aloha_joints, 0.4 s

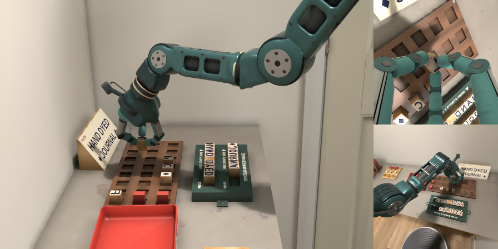R joints 50 27 64 14 -55 109, 406 -450 81, -13 -48 -86, -98 -7 19, 19, tips 0 -20 153, 10 6 150, -19 11 152. Torso joints 781. Camera 713 736 601, -31 -87 -37, -94 35 -3
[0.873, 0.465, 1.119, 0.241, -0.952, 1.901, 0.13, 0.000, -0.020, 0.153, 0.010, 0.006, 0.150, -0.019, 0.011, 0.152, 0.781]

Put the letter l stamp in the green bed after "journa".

[0.874, 0.148, 1.604, 0.215, -1.115, 1.945, 0.03, 0.000, -0.015, 0.151, 0.010, 0.006, 0.150, -0.011, 0.006, 0.149, 0.781]
